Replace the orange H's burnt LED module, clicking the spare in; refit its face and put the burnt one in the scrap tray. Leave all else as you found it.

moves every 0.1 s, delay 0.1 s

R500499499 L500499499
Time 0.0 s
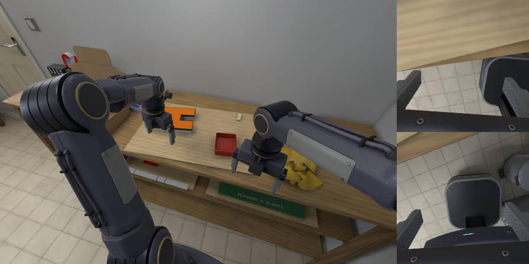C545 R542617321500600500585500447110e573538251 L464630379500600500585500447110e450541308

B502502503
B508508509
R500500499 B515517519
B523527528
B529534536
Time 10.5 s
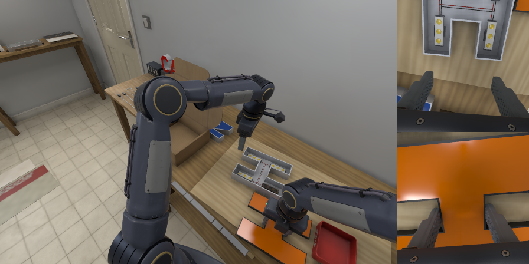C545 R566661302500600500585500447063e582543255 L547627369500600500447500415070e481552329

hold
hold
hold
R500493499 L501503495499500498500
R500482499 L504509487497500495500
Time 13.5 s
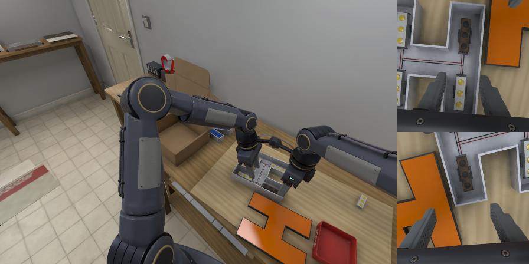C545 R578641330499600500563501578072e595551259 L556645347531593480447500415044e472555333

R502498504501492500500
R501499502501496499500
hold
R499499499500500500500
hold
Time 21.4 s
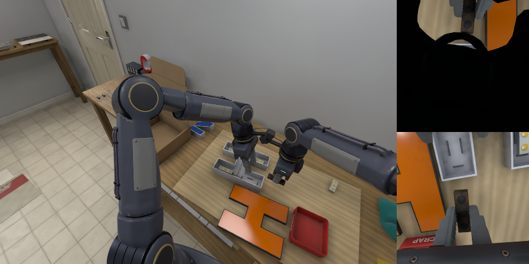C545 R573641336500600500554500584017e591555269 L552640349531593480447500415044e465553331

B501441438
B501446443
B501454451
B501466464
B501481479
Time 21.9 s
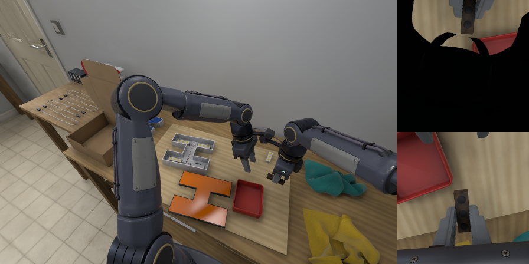C544 R572641337499600500554500584017e590555269 L551640350531593480447500415044e464553331

hold
hold
hold
hold
hold
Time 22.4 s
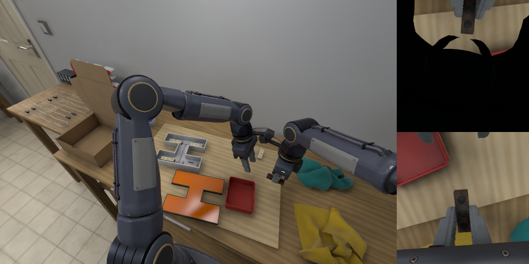C545 R572641337500600500554500584017e593555266 L552640350531593480447500415044e469553330

hold
hold
R497494492 L501499501500497501500
R495487485 L503499503500494502500
R493482479 L505499505500490502500
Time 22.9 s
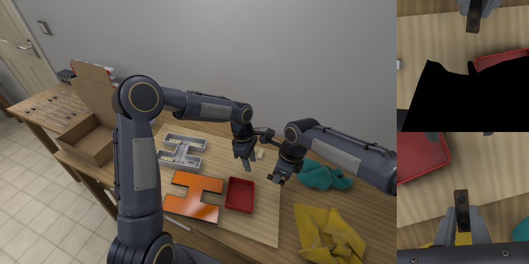C545 R571640335500600500554500584017e593554265 L552640350531593481449499414044e469553330

R492479476 L506500508499486503500
R492482479 L507500509499484504500
R494486484 L508500510499483504500
R497493491 L508500511499482504500
L508500511499482505500
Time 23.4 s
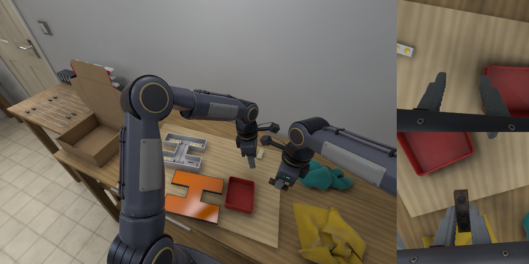C545 R568631326500600500554500584017e592547256 L556640356529595487475495403044e474553330

L508500511499482505500
L508500511499482505500
L507499511499482504500
L507499510499483504500
L507500510499483504500
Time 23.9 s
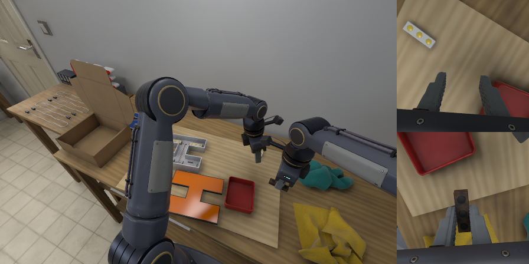C545 R568631325500600500554500584017e592547255 L560640362524597494508492401044e482553329

L508500510499482505500
L508500510499482505500
L507499510500483505500
L507499510500482504500
L507499510499482504500
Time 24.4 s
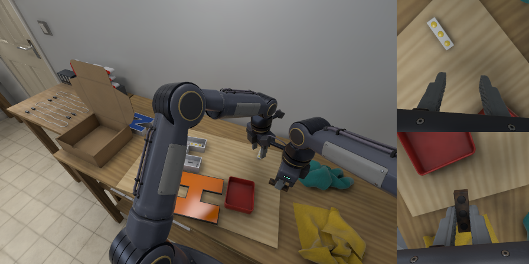C545 R568631325500600500554500584017e592547255 L564640368516599499540492409044e491555329

L507500511499482504500
L507500510499483504500
L507499510499483505500
L507499509499483505500
L507500509499482504500
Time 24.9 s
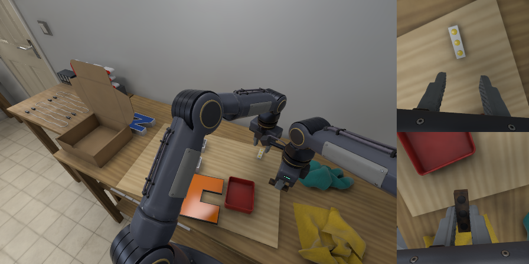C545 R568631325500600500554500584017e592547255 L568640374508600501568495427044e501559329

L506500509499483504500
L505500509499485504500
L505499507500487503500
L503499504500491502500
L502499502500494502500
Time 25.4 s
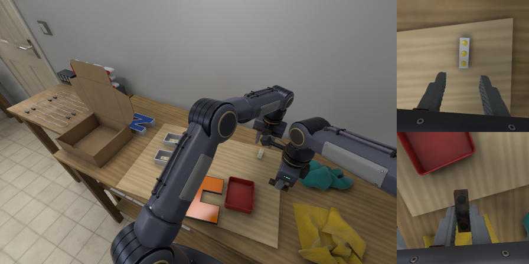C545 R568631325500600500554500584017e592547255 L571641378501600500586499449044e510566329

hold
hold
L499499500
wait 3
R499499499
hold
hold
L501507501
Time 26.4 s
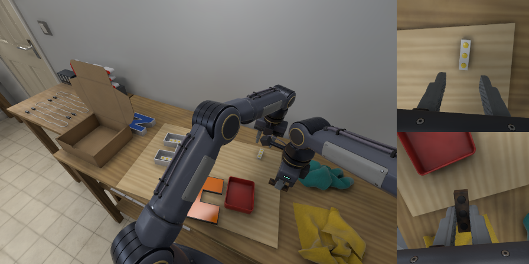C545 R568631325500600500554500584017e592547255 L572641379500600500588500452044e512568330

L503516504
R499499500 L504524505
L504527504
L502528502500500499500
L500526500
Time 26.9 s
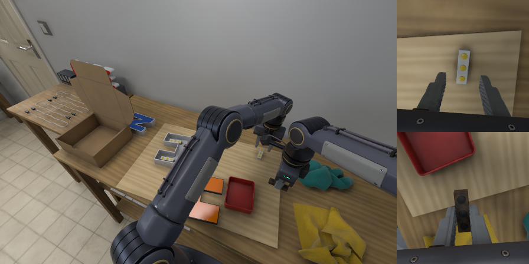C545 R567631325500600500554500584017e592547255 L574651381500600500588500452044e515573332

L499522499
L500517499
L500509499
L499503499
hold
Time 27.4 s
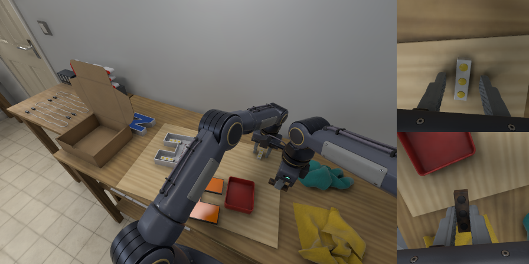C545 R567631325500600500554500584017e592547255 L574661381500600500588500452044e516577334

hold
L500498499500500500460
L500499499500500500460
L500499499500500500460
L499499499500500500460
hold
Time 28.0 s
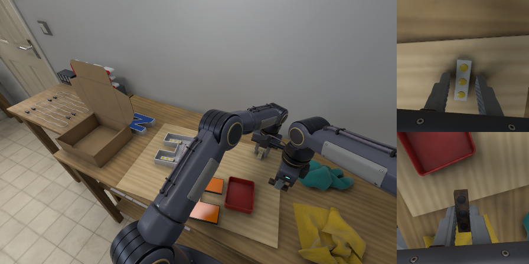C545 R567631325500600500554500584017e592547255 L574661381500600500588500452026e516577334

hold
L500497499
L500487499
L499475499
L496464499
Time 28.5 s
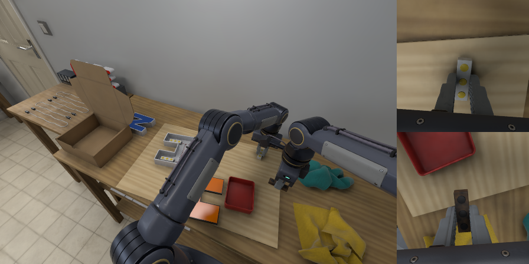C545 R567631325500600500554500584017e592547255 L574659381500600500588500452017e516576333

L490461497500501500500
L480470496500508500500
L471484494500515500500
L463495493500519500500
L460499492500519500500
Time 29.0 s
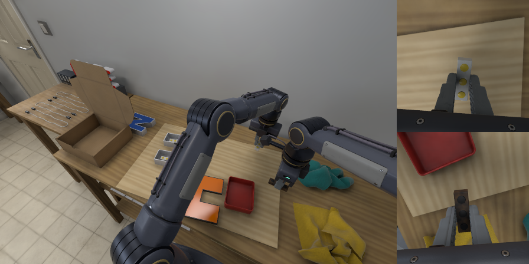C545 R567631325500600500554500584017e592547255 L566644380501600500582500442017e508565331

L458501492500519501500
L457501492500519501500
L458501492500519500500
L458500492500519500500
L458500492500519501500
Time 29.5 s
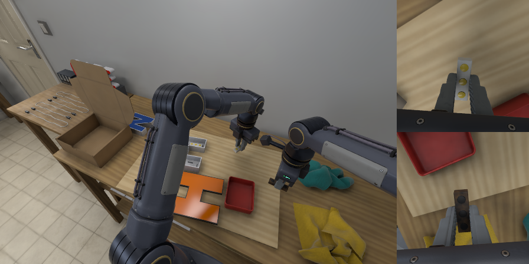C545 R568631325500600500554500584017e592547255 L544644376501600500556500417017e489554329

L458500492500519501500
L458501492500519500500
L458501492499519500500
L457500492500519500500
L459500492500519500500
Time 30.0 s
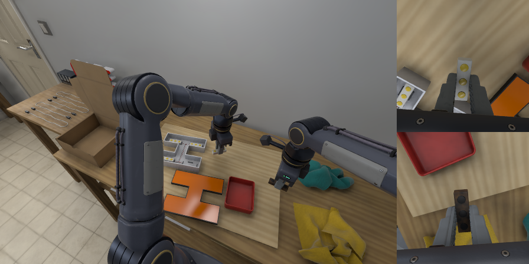C545 R568631325500600500554500584017e592547255 L522645373500600500524500403017e473548324

L458501492500519501500
L459501492500519501500
L461501492500519500500
L465503493500518500500
L474507495500512500500
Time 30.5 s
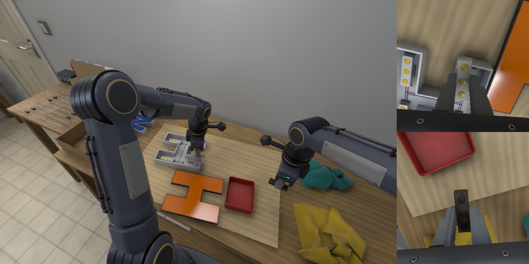C545 R568631326500600500554500584017e592547255 L500646369500600500489500401017e459544317

L484510496500506500500
L493507498
L498502499
hold
hold
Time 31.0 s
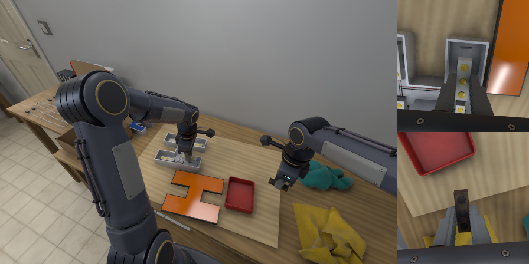C545 R568631326500600500554500584017e592547255 L492649368501600500477500403017e456544316

hold
hold
hold
L501499499
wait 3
L501508497
L501517496
L501521497
L500518499
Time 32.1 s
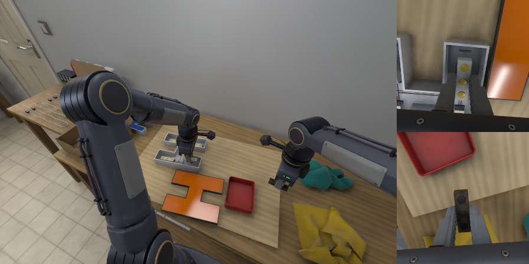C545 R568631326500600500554500584017e592547255 L493653367501600500477500403017e457545318

L500513499
L500507499
L500505498
L500505498
L500507498
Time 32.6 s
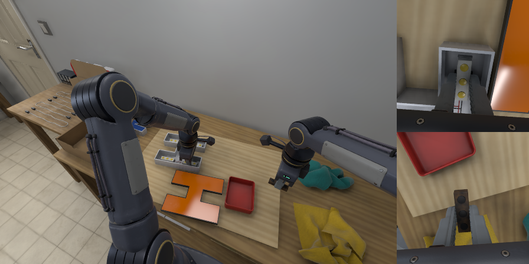C545 R568631326500600500554500584017e592547255 L493659367501600500477500403017e458547322

L500508499
hold
hold
L500505498
L500502498
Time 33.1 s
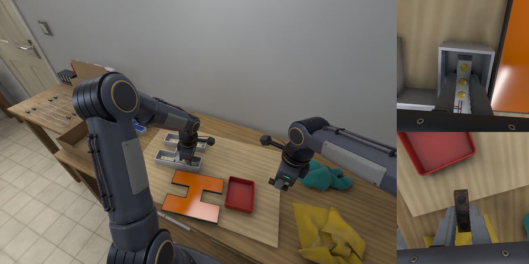C544 R568631326500600500554500584017e592547256 L493660368500600500477500403017e458547323

L500500498
L500498498
L500497499
R500499498 L500496499
hold
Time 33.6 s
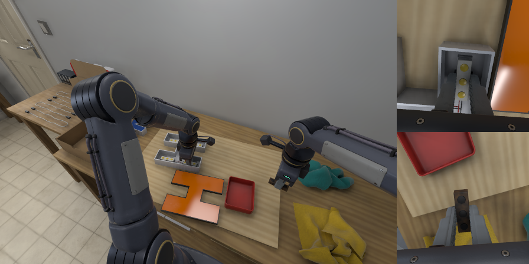C545 R568631326500600500554500584017e592547255 L493659367500600500477500403017e458547321

hold
hold
L501500499501500501500
L501502499
hold
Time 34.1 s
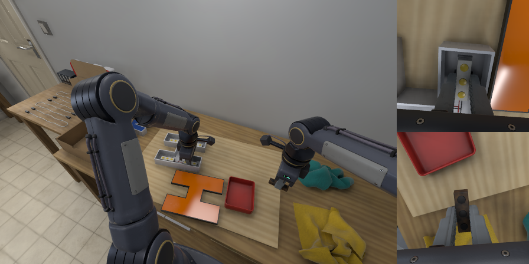C545 R568631325500600500554500584017e592547255 L493659367500600500477500403017e458547321

hold
hold
L499500499500500500510
L499500499500500500508
hold
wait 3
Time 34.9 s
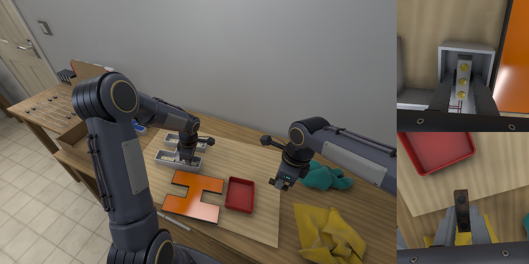C545 R568631325500600500554500584017e592547255 L493660367500600500477500403025e458547322

L500497498
L500487498
L501475498
L501465495
L501461490500499500500
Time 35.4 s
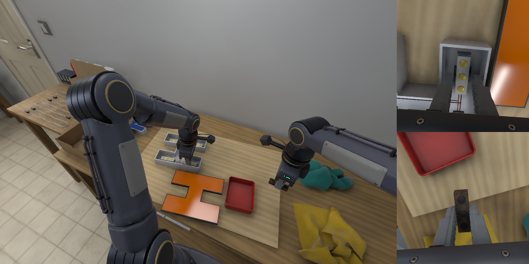C545 R568631325500600500554500584017e592547255 L493655367500600500477500403025e457545318

L501470487500492500500
L501484486500485500500
L500493486500481500500
L500495485500481500500
L501496482500481500500
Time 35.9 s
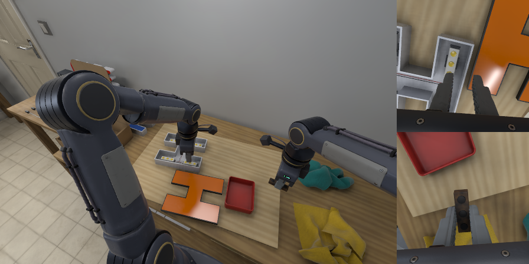C545 R568631326500600500554500584017e592547255 L493642361500600500495500400025e454540308

L501497480500481500500
L501498480500481500500
L501499480499481500500
L501499480499481500500
L501499480500481500500
